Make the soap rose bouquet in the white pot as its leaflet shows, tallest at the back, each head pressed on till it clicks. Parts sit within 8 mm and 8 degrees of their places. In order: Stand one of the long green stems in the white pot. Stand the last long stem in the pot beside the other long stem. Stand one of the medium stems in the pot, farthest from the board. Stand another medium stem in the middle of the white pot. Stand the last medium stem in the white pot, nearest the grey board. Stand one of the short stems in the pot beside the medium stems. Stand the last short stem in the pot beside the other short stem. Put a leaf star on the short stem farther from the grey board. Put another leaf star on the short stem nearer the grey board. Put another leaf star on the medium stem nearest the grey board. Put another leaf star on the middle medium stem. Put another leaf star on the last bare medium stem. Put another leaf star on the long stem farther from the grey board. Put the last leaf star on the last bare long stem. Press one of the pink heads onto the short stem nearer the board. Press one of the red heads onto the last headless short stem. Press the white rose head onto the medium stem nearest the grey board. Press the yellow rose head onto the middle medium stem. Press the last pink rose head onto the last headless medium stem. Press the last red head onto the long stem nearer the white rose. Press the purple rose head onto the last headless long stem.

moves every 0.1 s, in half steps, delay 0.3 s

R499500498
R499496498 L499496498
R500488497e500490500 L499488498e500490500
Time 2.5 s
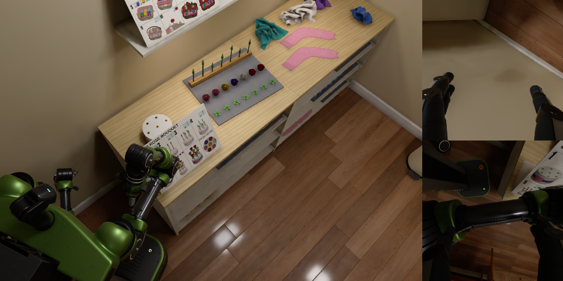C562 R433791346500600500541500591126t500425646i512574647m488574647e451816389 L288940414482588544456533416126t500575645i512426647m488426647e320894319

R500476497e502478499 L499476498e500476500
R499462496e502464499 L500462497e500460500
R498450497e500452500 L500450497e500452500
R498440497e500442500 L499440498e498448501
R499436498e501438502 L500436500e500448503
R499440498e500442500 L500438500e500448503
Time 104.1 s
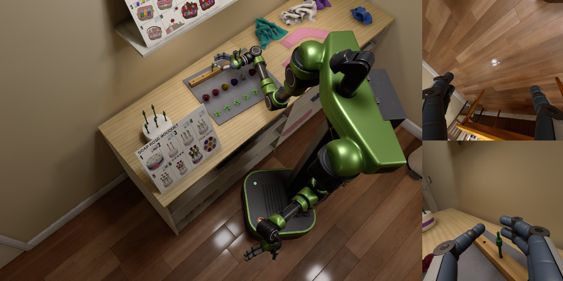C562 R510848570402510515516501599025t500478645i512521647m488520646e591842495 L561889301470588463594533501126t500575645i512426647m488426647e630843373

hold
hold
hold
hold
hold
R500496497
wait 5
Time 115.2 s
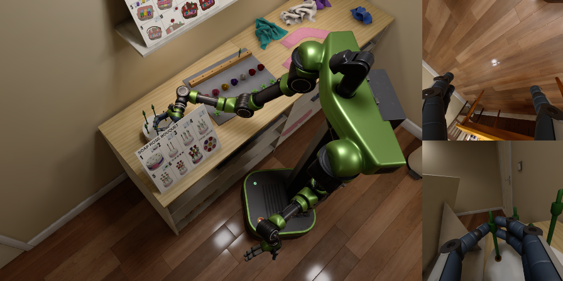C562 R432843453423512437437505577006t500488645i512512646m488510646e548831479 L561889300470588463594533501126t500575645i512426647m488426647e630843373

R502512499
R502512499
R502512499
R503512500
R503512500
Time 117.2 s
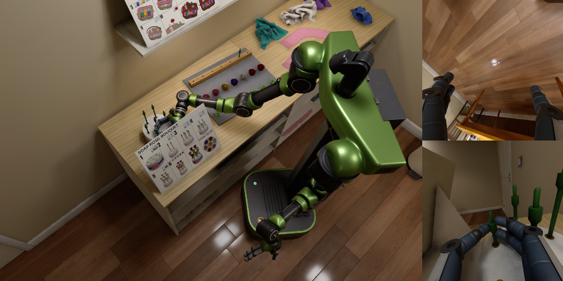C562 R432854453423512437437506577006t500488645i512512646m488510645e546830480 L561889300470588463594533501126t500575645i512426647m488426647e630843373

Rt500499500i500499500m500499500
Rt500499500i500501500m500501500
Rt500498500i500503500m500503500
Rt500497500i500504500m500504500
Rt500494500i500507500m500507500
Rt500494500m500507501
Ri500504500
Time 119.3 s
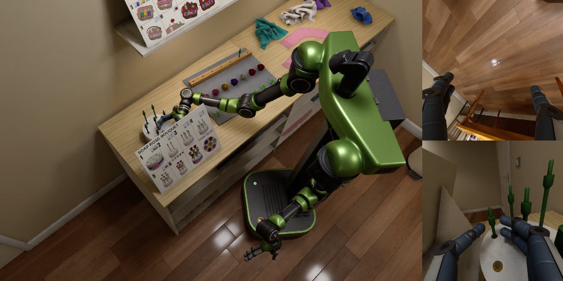C562 R438853458422513439439506579024t500479646i512520646m488520647e552834480 L561889300470588463594533501126t500575645i512426647m488426647e630843373

R593506605501532502500
R595504604501532502500
R594500602501532502500
R594498602500532500500
R594496602500532500500
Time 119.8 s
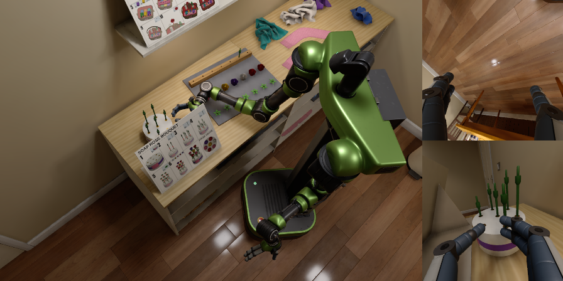C562 R456855479411513456456504590025t500479646i512520646m488520647e574843479 L561889300470588463594533501126t500575645i512426647m488426647e630843373

R594492602501532502500
R594490602501532502500
R594488602501532502500
R595488601501532502500
R595488601503532500500
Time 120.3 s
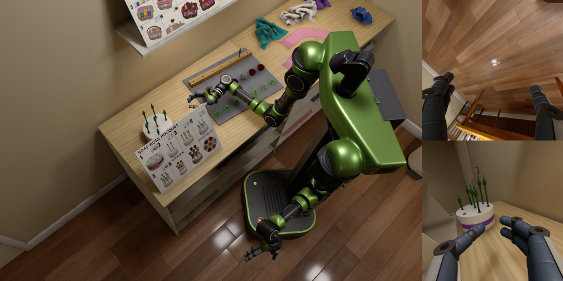C562 R476855502403513478478504597025t500479646i512520646m488520647e590846474 L561889300470588463594533501126t500575645i512426647m488426647e630843373

R595490601503532500500
R595488604501532502500
R594488602500532500500
R592488604500532500500
R592488604502534499500
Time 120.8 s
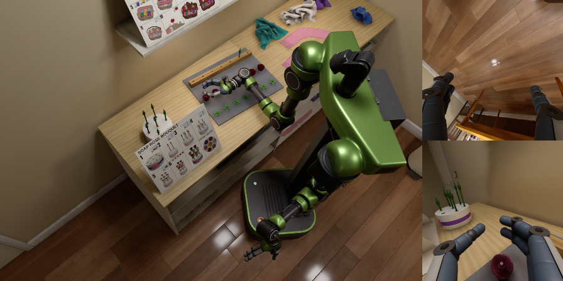C562 R498852527401513503503502600025t500479646i512520646m488520647e598847468 L561889300470588463594533501126t500575645i512426647m488426647e630843373

R593488605503534500500
R593488605503534500500
R593488605501532502500
R591490605501532502500
R591490605501532502500
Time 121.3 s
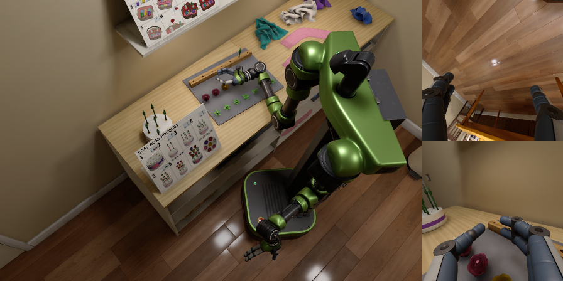C562 R516850547404513524525502597025t500479646i512520646m488520647e598847468 L561889300470588463594533501126t500575645i512426647m488426647e630843373

R588492609502534499500
R585494611502534499500
R578496611502534499500
R570500610501532502500
R557502599501530502500
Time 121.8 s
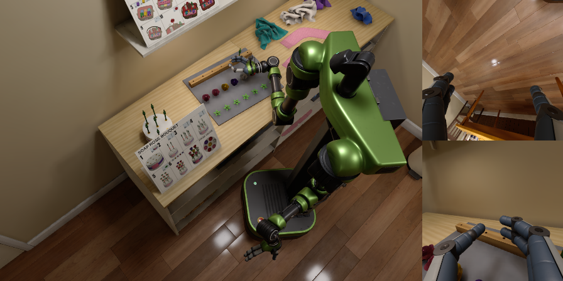C562 R537848573413512548548501588025t500479646i512520646m488520647e598847476 L561889300470588463594533501126t500575645i512426647m488426647e630843373

R543502583501528502500
R528502559502524499500
R515502534502518499500
R507500517502512499500
R502500506500508500500
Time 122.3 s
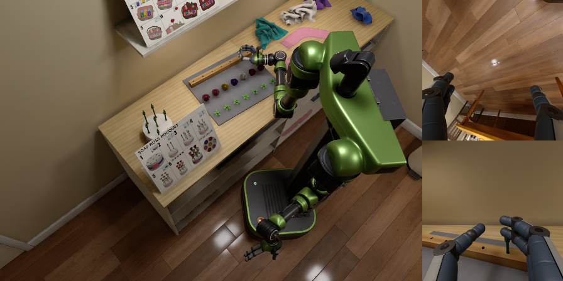C562 R550848593424510564565501576025t500479646i512520646m488520647e600845485 L561889300470588463594533501126t500575645i512426647m488426647e630843373

R501498502
hold
hold
hold
R500498497
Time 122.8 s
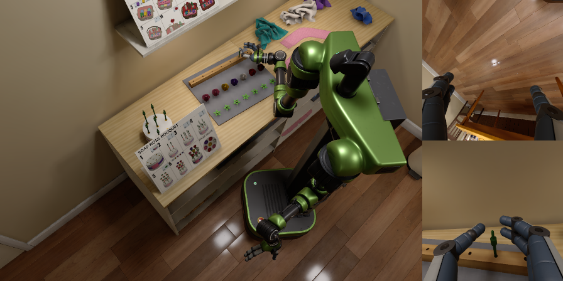C562 R552849599431511571572500570025t500479646i512520646m488520647e600845485 L561889300470588463594533501126t500575645i512426647m488426647e630843373

hold
R498498497
hold
hold
R502498499
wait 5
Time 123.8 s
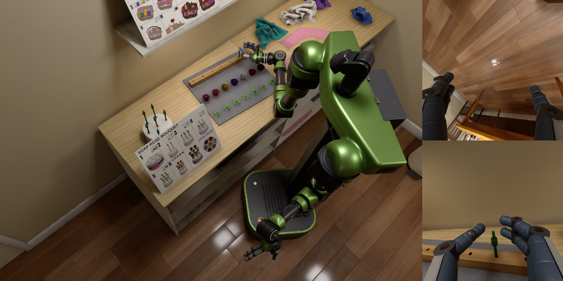C562 R551849598431511571572500570025t500479646i512520646m488520647e599845485 L561889300470588463594533501126t500575645i512426647m488426647e630843373

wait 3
R499514498
R499530498
R497548500
R495556504
R490552510
R486540515
R487524512
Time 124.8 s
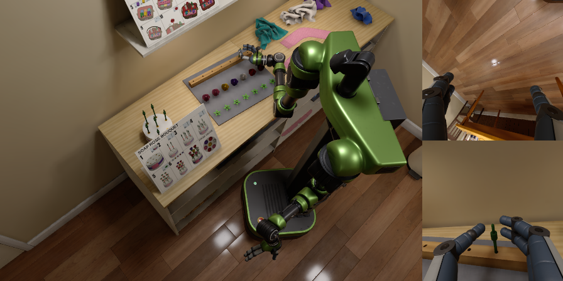C562 R551854598431510571572500570025t500479646i512520646m488520647e599845485 L561889300470588463594533501126t500575645i512426647m488426647e630843373

hold
hold
hold
hold
Rt500505500i500495500m500495500
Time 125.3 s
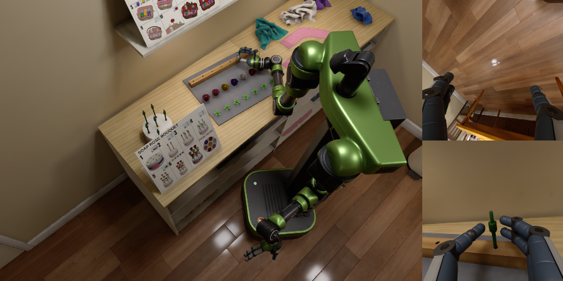C562 R548861601431511571572500570025t500479646i512520646m488520647e599845488 L561889300470588463594533501126t500575645i512426647m488426647e630843373

R502498499
Rt500505500m500495500
Rt500505500i500495500m500495500
Rt500505500i500495500m500495500
Rt500505500m500495500
Rt500501500i500500499m500495500
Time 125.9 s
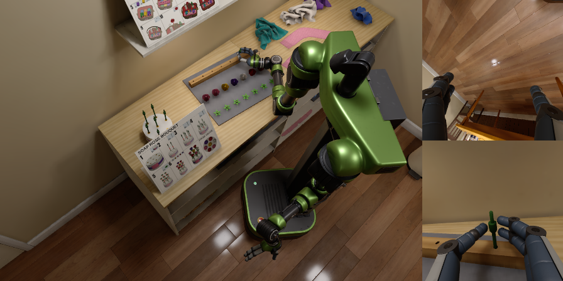C562 R549861601431511571572500570015t500484646i512516646m488516647e599845488 L561889300470588463594533501126t500575645i512426647m488426647e630843373

Rt500502499i500499499m500499499
Rt500510496i500492497m500493497
Rt500519491i500485495m500487494
hold
Rt500516493
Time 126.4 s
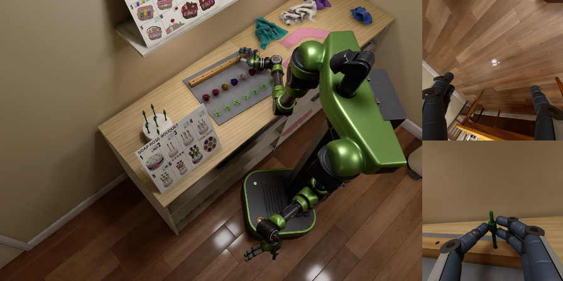C562 R549861601431511571572500570009t500487646i512514646m488512647e599845488 L561889300470588463594533501126t500575645i512426647m488426647e630843373

Rt500516492i500486494
Rm500487494
Ri500485494m500486494
Rt500517492
hold
Ri500484493m500485493
Rt500518491
hold
R502494499t500519491i500483493m500484493
R502480499
R502462499t500520490
R500446497i500482492m500483492
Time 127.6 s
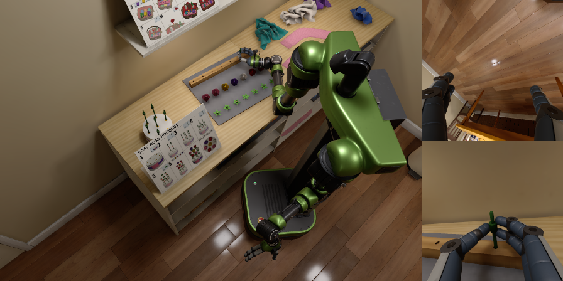C562 R549861601431511571572500570006t500488645i512513646m488511646e599845488 L561889300470588463594533501126t500575645i512426647m488426647e630843373

R499438496500498500500
R490442483500492500500t500521489i500481492
R478450466500486500500
R455466438500478500500
R439478416501474502500
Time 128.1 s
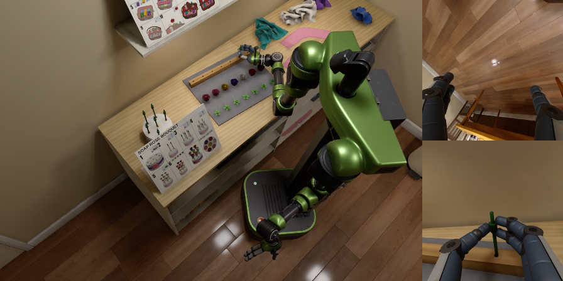C562 R549854601431511571572500570006t500489645i512513646m488511646e599845487 L561889300470588463594533501126t500575645i512426647m488426647e630843373

R426488401501470502500
R421490394501468502500
R420490393500466500500
R422490391500466500500
R422490391500466500500
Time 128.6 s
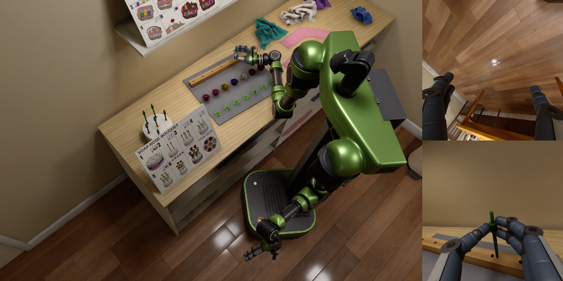C562 R539847588421511560561500580006t500489645i512513646m488511646e598846482 L561889300470588463594533501126t500575645i512426647m488426647e630843373

R422492391500468500500
R420490393500468500500
R420492393500466500500
R420490393501466502500
R420492393501466502500
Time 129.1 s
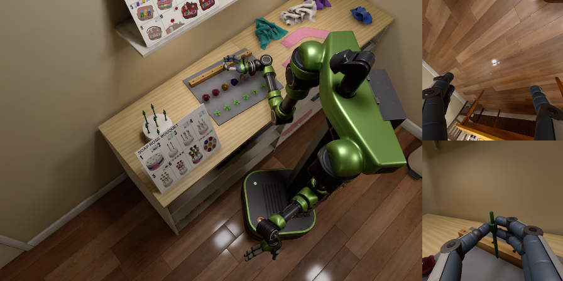C562 R519845562408511538538500592006t500489645i512513646m488511646e597847473 L561889300470588463594533501126t500575645i512426647m488426647e630843373

R420490393500468500500
R420490393500468500500
R420490393500466500500
R420490393500466500500
R420490393500466500500
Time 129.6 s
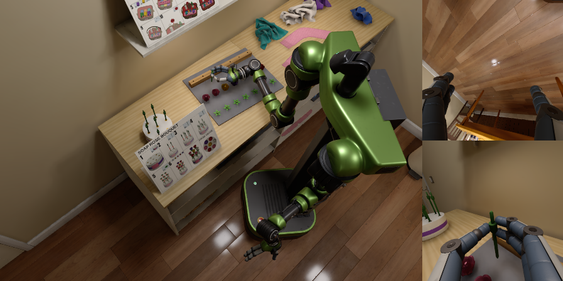C562 R503843541402511517517500598006t500489645i512513646m488511646e596847471 L561889300470588463594533501126t500575645i512426647m488426647e630843373

R420492393500468500500
R420492393500468500500
R418490394500468500500
R419490395500466500500
R418490394500466500500
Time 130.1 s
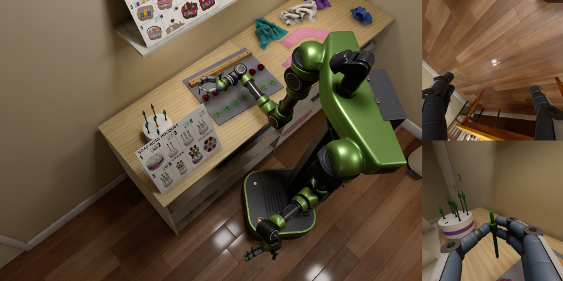C562 R486842517401511494494500600006t500489645i512513646m488511646e594847472 L561889300470588463594533501126t500575645i512426647m488426647e630843373

R418490394500468500500
R418490394500468500500
R418490394500468500500
R421490394500468500500t500520490i500481491m500482491
R422490396500468500500
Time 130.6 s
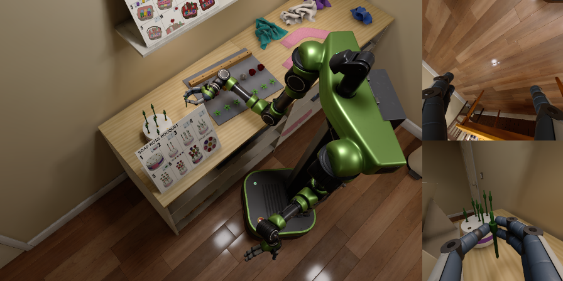C562 R466840492406511468468500595006t500489645i512513646m488511646e581845477 L561889300470588463594533501126t500575645i512426647m488426647e630843373

R428490404500470500500
R440490420500472500500
R454492440500476500500
R472494461500480500500
R484496477500484500500
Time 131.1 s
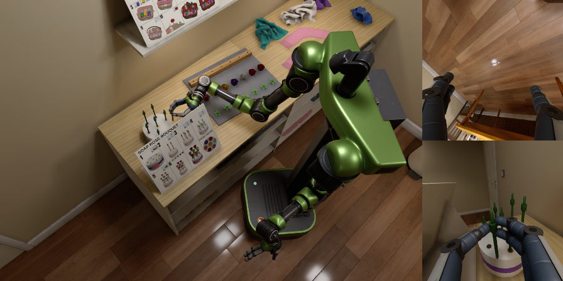C562 R449838469416511447447500585006t500489645i512513646m488511646e564840480 L561889300470588463594533501126t500575645i512426647m488426647e630843373

hold
hold
hold
hold
hold
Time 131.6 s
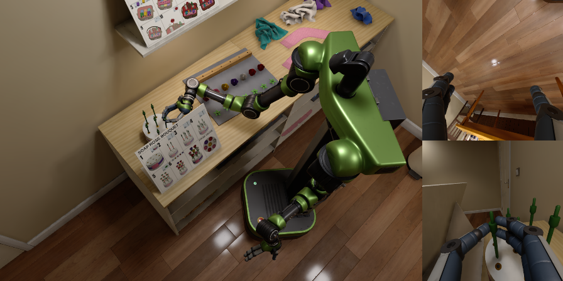C562 R444838462423511437437500578006t500489645i512513646m488510646e557836481 L561889300470588463594533501126t500575645i512426647m488426647e630843373

hold
R503498500
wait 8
R503502500
R504506502500500497500
R502510503501500494500
R502510503
R502510503502500496500
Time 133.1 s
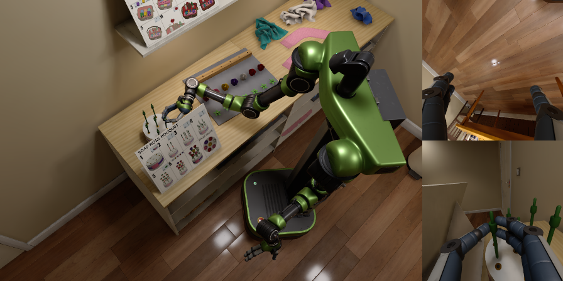C562 R444838462423511437437500577006t500489645i512513646m488510646e557836481 L561889300470588463594533501126t500575645i512426647m488426647e630843373

R504512502502500496500
R503512500
R503512500
R503508500
R502506499
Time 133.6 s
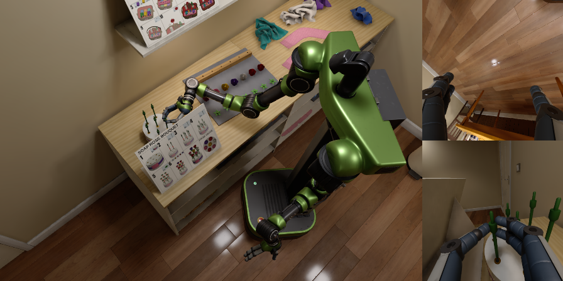C562 R444841463424515437437502577006t500489645i512513646m488510646e557836482 L561889300470588463594533501126t500575645i512426647m488426647e630843373

R502504499
R502504499
hold
R503502500
hold
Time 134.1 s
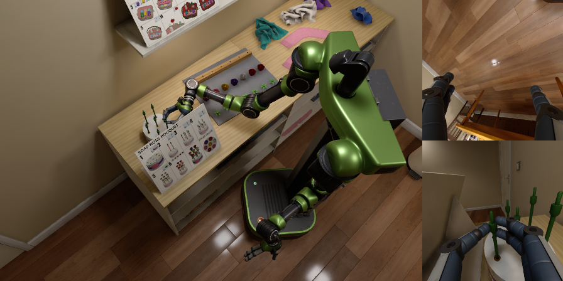C562 R444843463424515437437502577006t500489645i512513646m488510646e557836482 L561889300470588463594533501126t500575645i512426647m488426647e630843373

R502502499
R502504499
R502508499
R502510499
R502512499
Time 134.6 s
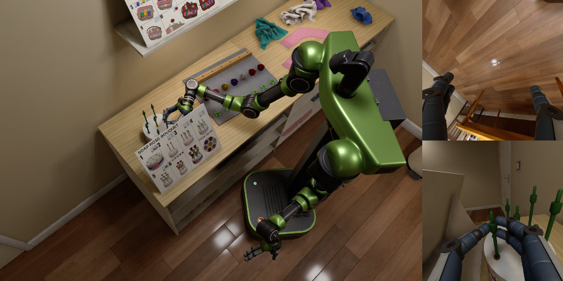C562 R444844463424515437437502578006t500489645i512513646m488510646e557836482 L561889300470588463594533501126t500575645i512426647m488426647e630843373

R502512499
R502512499
R503512500
R503512500
R503514500
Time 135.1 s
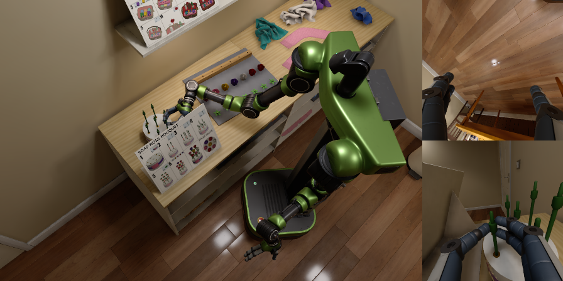C562 R444847463424515437437502577006t500489645i512513646m488510646e556836482 L561889300470588463594533501126t500575645i512426647m488426647e630843373

R502514499
R502512499
R502512499
R502512499
R502512499
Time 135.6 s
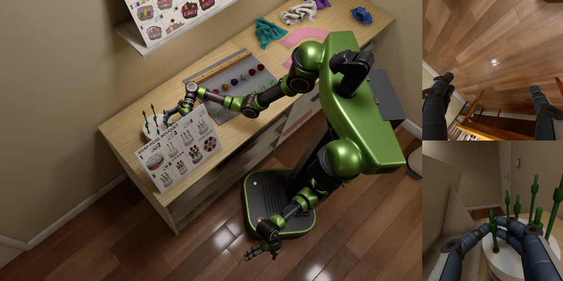C562 R444850463424515437437502577006t500488645i512513646m488510646e556836482 L561889300470588463594533501126t500575645i512426647m488426647e630843373

R502512499
R503514498
hold
R502506499
hold
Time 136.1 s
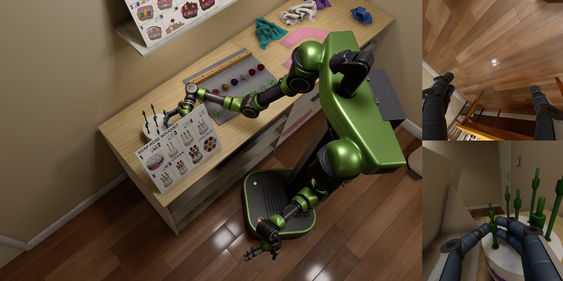C562 R444853463424515437437502577006t500488645i512513646m488510646e556835482 L561889300470588463594533501126t500575645i512426647m488426647e630843373

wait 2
Rt500515493i500485493m500487494
Rt500505498i500495498m500495498
Rt500499500i500501500m500501500
Rt500498500i500502500m500502500
Rt500497500i500503500m500503500
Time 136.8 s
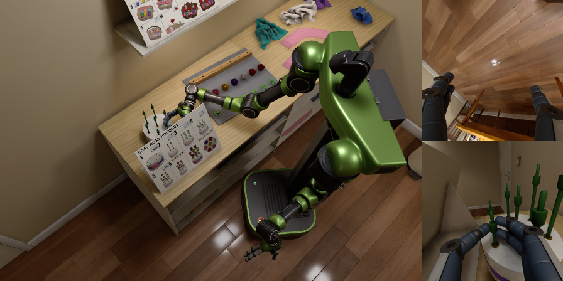C562 R444854463424515437437502577007t500488645i512513646m488511646e556835482 L561889300470588463594533501126t500575645i512426647m488426647e630843373

Rt500497500i500504500m500504500
Rt500490500i500510500m500511500
Ri500508500
hold
hold
hold
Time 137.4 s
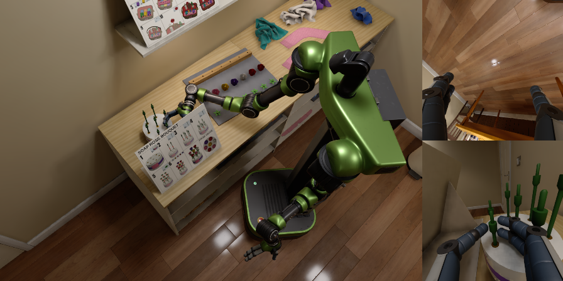C562 R444854463424515437437502577018t500482645i512518646m488516646e556835482 L561889300470588463594533501126t500575645i512426647m488426647e630843373

hold
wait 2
R506496501
R515496511
R527494520
R537492527
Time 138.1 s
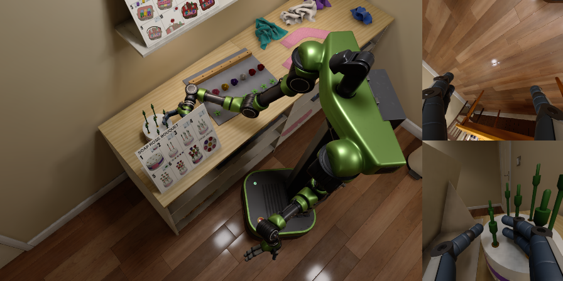C562 R444854463424515437437502577031t500475645i512524646m488524646e556835482 L561889300470588463594533501126t500575645i512426647m488426647e630843373

R538492532
R530494535503500508500
R519494540508502514500
R513494552515504521500
R515494561522504526500
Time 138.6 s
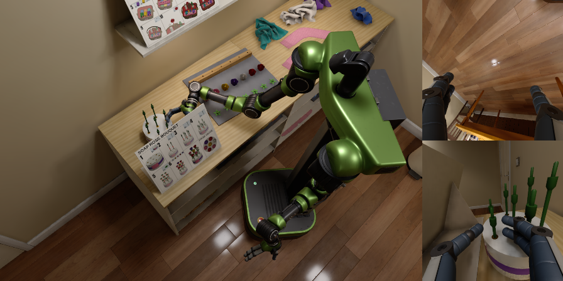C562 R449853467424515437437502578031t500475645i512524646m488524646e560837482 L561889300470588463594533501126t500575645i512426647m488426647e630843373

R520494569525504531500
R523492570527502534500
R525494566530500535500
R526494560532498534500
R527496552533496533500
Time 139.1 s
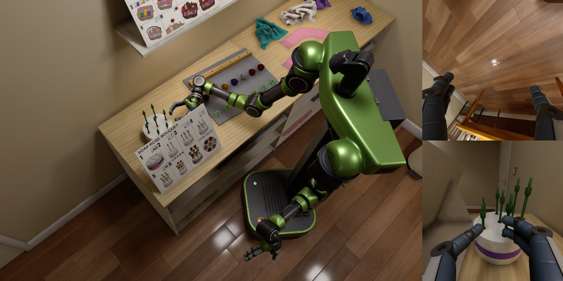C562 R452852479420510440440484578031t500475645i512524646m488524646e562838485 L561889300470588463594533501126t500575645i512426647m488426647e630843373

R530496545535494531500
R530498538535490529500
R531500532535488529500
R530502525536486526500
R530502521536486526500
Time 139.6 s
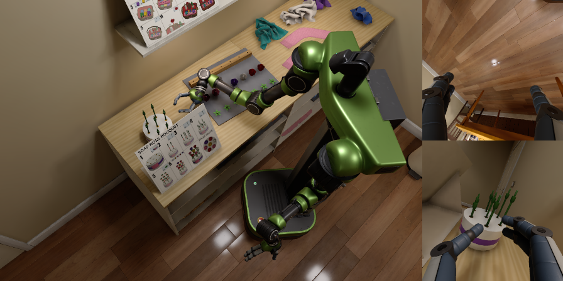C562 R458851493420503440447449568031t500475645i512524646m488524646e565838489 L561889300470588463594533501126t500575645i512426647m488426647e630843373

R529504513538484525500
R529504509536482523500
R528506504538480522500
R528508502537478520500
R526510498536476519500
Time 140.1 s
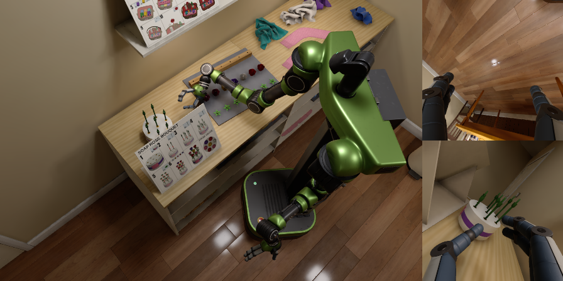C562 R464852497425505434453426548031t500475645i512524646m488524646e566838491 L561889300470588463594533501126t500575645i512426647m488426647e630843373

R526510496535476517500
R525510494536474516500
R526512491536474516500
R525512490535472514500
R525512487535472514500
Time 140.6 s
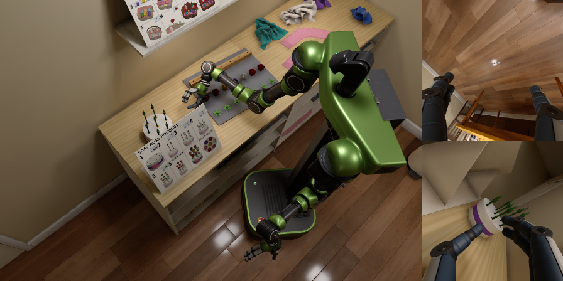C562 R470854498437514424461409516031t500475645i512524646m488524646e567838490 L561889300470588463594533501126t500575645i512426647m488426647e630843373

R522512486534470513500
R522512486535470511500
R522512486534470510500
R521512485534470510500
R521512485534468510500
